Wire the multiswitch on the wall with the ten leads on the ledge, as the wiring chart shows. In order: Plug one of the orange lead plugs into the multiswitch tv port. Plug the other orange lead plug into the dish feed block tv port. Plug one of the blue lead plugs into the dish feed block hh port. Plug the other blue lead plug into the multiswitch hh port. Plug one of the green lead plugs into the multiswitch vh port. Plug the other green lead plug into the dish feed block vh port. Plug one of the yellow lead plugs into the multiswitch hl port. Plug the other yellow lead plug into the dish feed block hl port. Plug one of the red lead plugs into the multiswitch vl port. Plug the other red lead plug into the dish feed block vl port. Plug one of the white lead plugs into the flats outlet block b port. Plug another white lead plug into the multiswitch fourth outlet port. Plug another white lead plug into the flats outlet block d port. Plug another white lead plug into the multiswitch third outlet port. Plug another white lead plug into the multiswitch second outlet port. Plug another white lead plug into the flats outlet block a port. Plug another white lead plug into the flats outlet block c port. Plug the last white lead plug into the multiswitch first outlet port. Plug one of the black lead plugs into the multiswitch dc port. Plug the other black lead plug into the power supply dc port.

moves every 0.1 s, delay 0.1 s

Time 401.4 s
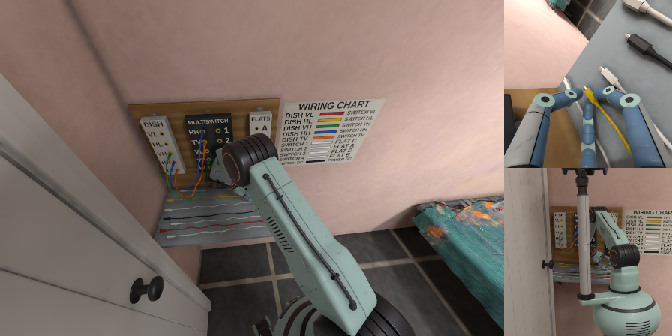C544 R507671385568571521432571481021t500482646i516509646m484509647e500563324 E475543

R500501501
R500503501
hold
hold
hold
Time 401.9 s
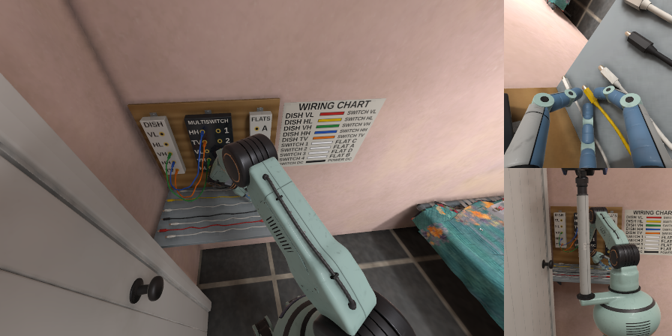C544 R507672385568571521432571481020t500482646i516509646m484509647e500563324 E475543

R501501500t500505500i496498500m505497500
hold
R500501500i496498500m505497500
R500501500t500505500i496498500m506497499
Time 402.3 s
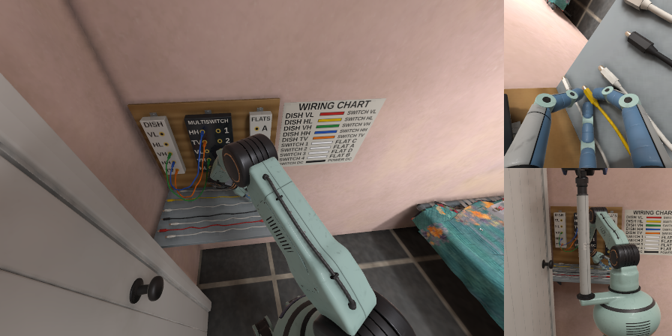C544 R507672385568571521432571481013t500486646i513507647m488507647e500564324 E475543

Rt500504500i500501500m501500499
Rt500504500i500501500m501500499
Rt500505500
hold
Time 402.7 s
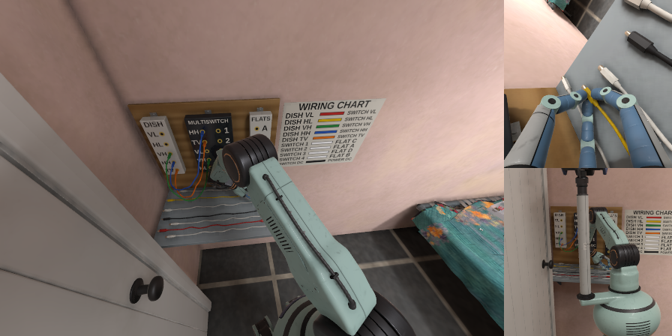C544 R507672385568571521432571481009t500491646i513507647m489506647e500564324 E475543

Rt500505500
Rt500505496i490495495m510495495
Rt500514490i479488486m522488485
Rt500509494i484492491m516492491
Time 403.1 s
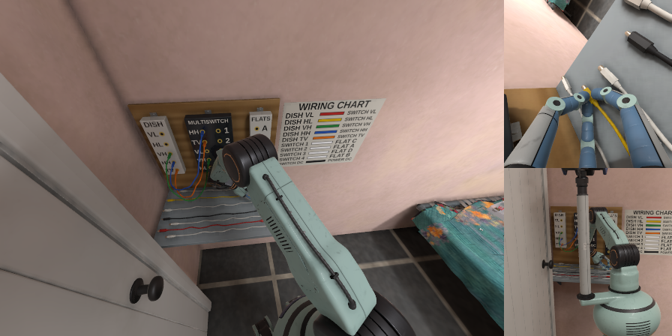C544 R507672385568571521432571481002t500495645i511505646m490504646e500564324 E475543

Rt500509495m515493491
Ri485494492m516492491
R500499500t500510494i484493491m517492490
R500496500t500511494i483492490m518491489
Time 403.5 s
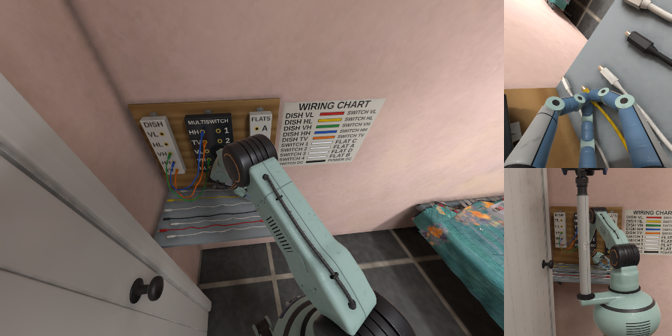C544 R507672385568571521432571481000t500496644i510504645m491504645e500564324 E475543

R500491499t500511493i482492489m519491488
R502482496500499500500t500512493i481491488m520490487
R504473492500498501500t500513492i480491487m521490486
R508466483501497502500t500513491i480490486m522489485
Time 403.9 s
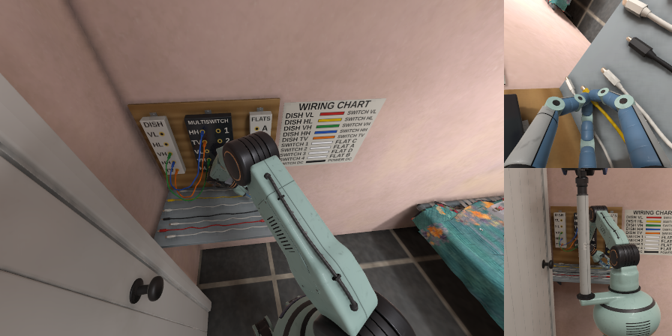C544 R508667384567571522432571480000t500497644i509504645m491504646e502557321 E475543

R511460474502495503500t500514491i479489485m522489484
R511459469502494504500t500515490i478489484m523488483
R509457467503494504500t500499501i497500499m504499499
R506457467503494504500t500510494i483492489m518491489
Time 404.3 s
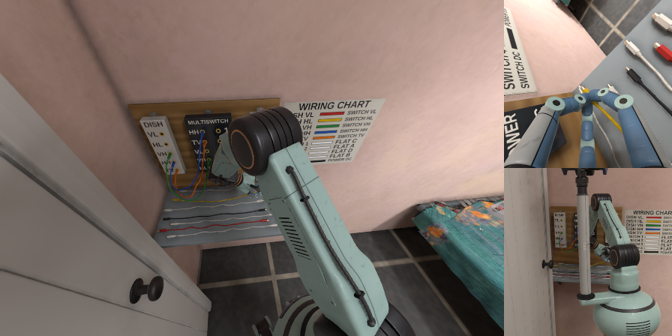C544 R512649373561573529430568477000t500497644i509504645m491504646e510535307 E475543

R503456467502493504500t500520485i471485476m530484475
R501460472502492506500t500525480i466482468m535481467
R498466479502491509500i466482469
R495474489502489511500t500523482
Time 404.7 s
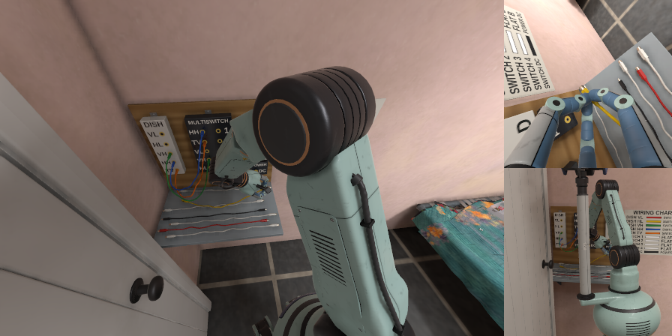C544 R513631360550577540427562471000t500498643i509504645m491503646e523518288 E475543

R492483499501488512500
R490491507500488513500
R489496511500488514500
R488499513500488515500
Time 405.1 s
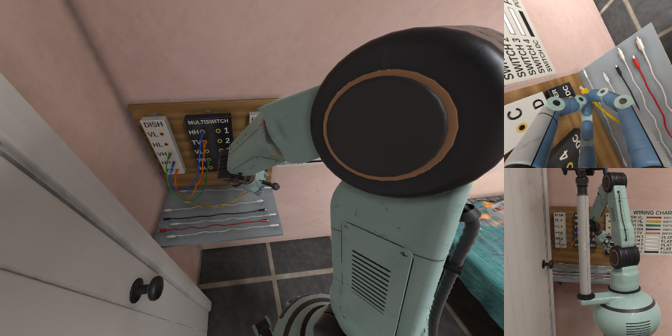C544 R508625361527583548423549459000t500499643i509503645m491503646e532513279 E475543

R488500514501488515500
R487502514502487515500
R487504514503487515500
R486506514503488515500
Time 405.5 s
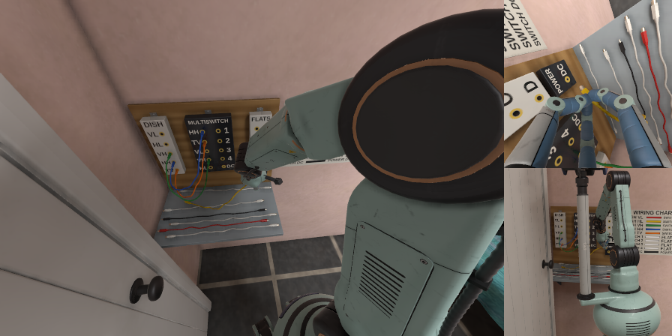C544 R502625367498585553423533445000t500499643i509503645m491503646e535513279 E475543

R485508513504488515500
R485509513505488515500
R484510512506489514500
R483511512508490514500
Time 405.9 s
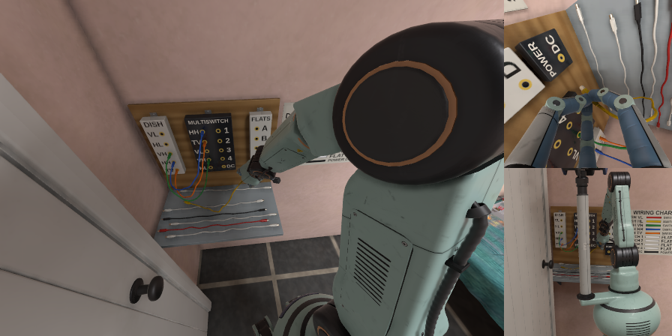C544 R494629373471578555428520433000t500499643i509503645m491503646e534515286 E475543

R482513511509490515500
R481514509510490515500
R481513508510491514500
R479513507511491514500
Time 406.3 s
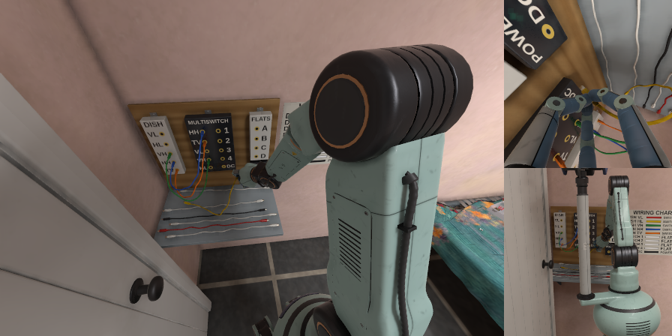C544 R486633378448561559435516426000t500499643i509503645m491503646e532521299 E475543

R478512505511492514500
R475510504511492514500
R472507502511492514500
R468502500512492514500
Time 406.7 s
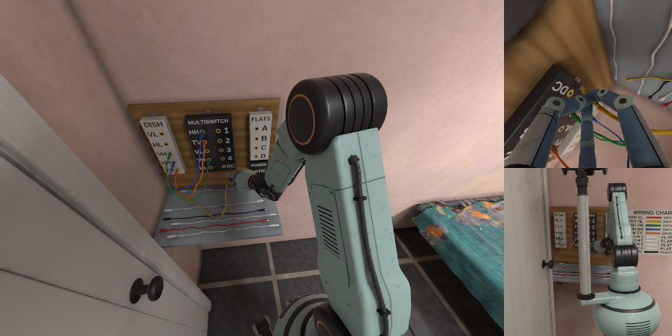C544 R475637380430539560441516421000t500499643i509503645m491503646e527533313 E475543

R465497498512493513500
R467495499510494511500
R473494501507495509500
R484495503504497506500
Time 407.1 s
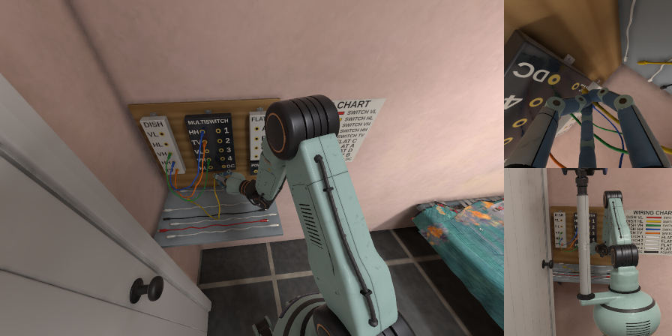C544 R461635380420517557446519418000t500499643i509503645m491503646e520542320 E475543

R493498505502499503500
hold
hold
hold
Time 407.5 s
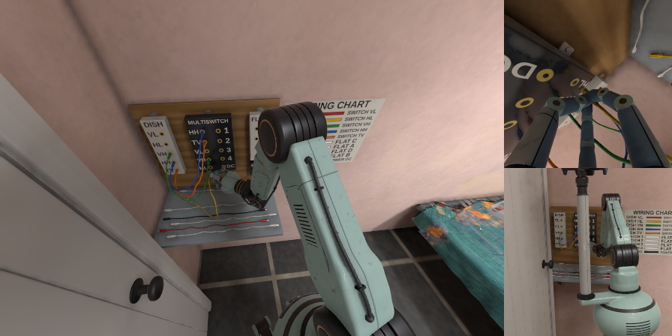C544 R457633382418512556446520418000t500499643i509503645m491503646e519543321 E475543

R500500500
hold
hold
R501499502499500500500
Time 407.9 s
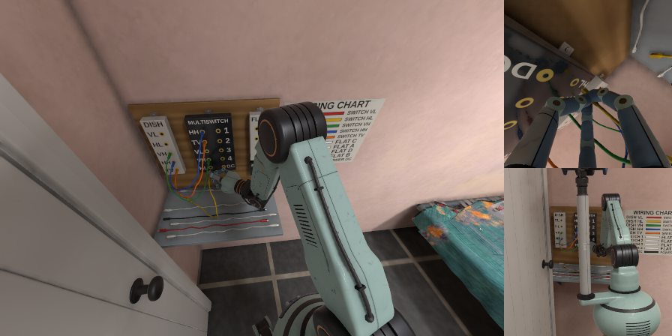C544 R457634382418512556446519418000t500499643i509503645m491503646e519543321 E475543

R502498505498500500500
R502498506497500500500
R502498507497500499500
R501499507
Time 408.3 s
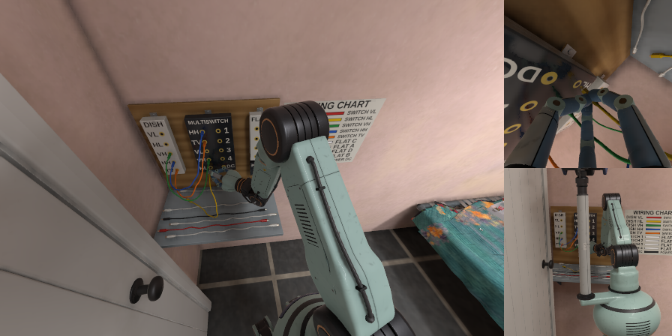C544 R458633384418514556446517417000t500499643i509503645m491503646e520542320 E475543

R500500505
R499500504
R500500504
R500500504
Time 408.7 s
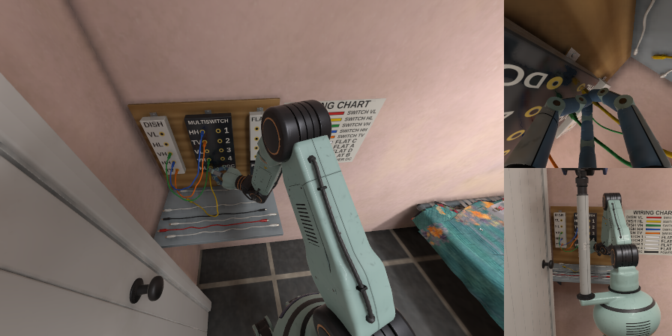C544 R458633386418515556447516417000t500499643i509504645m491503646e521542321 E475543

hold
hold
hold
hold
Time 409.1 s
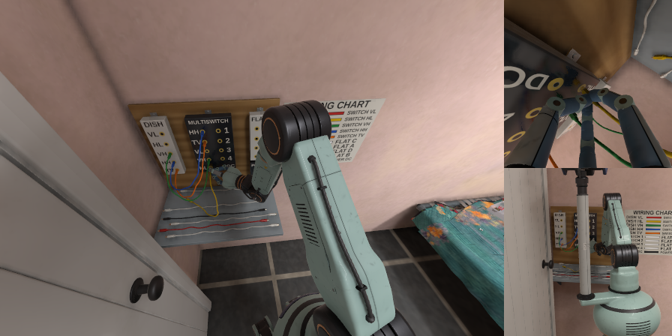C544 R458633386418515555447516417000t500499643i509504645m491504646e521542321 E475543

R499500505501502500500
R499500508501503500500
R498499511501504501500t500521484
R498499512501504501500
R499500511
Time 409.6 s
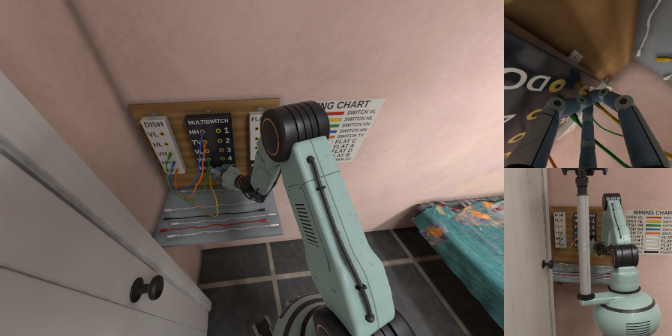C544 R458633388420514558444517419000t500501642i509505646m491505646e520543322 E475543

R499500507500502500500
hold
hold
R500500501
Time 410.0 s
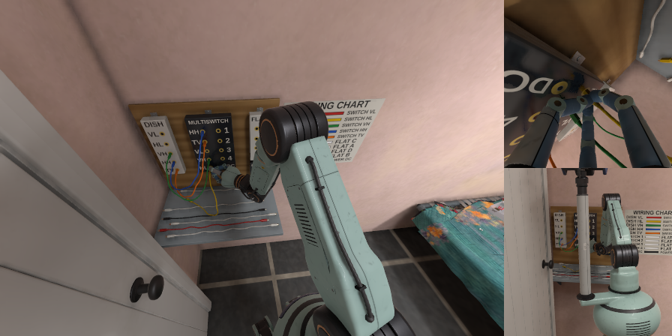C544 R458633389421514559443517420000t500501642i509505646m491505646e520543322 E475543

R500500497
R501500496
R501500497
hold
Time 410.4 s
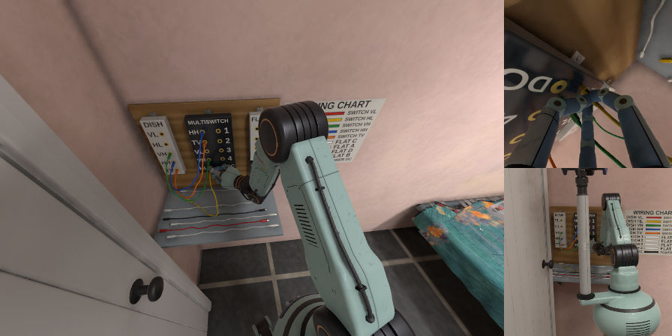C544 R458633387421514560442517420000t500500642i509504646m491504646e519543320 E475543

hold
hold
R500500500
hold
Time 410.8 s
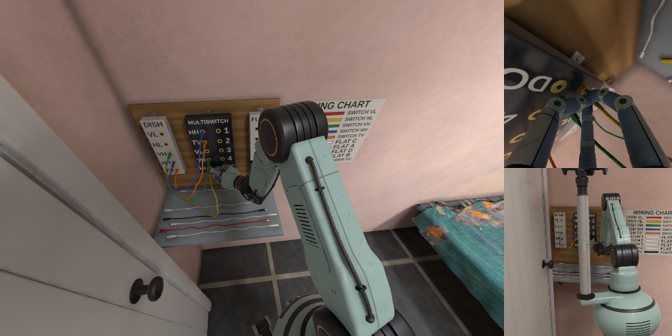C544 R458633387421513560442517420000t500500642i509504646m491504646e519543320 E475543

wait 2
Rt500519485i468482471m533482470
R500500499t500509493i477488483m523488482
Rt500494501i493497496m507498496
Rt500486504i503503501m497504501
Ri503504501m496505501
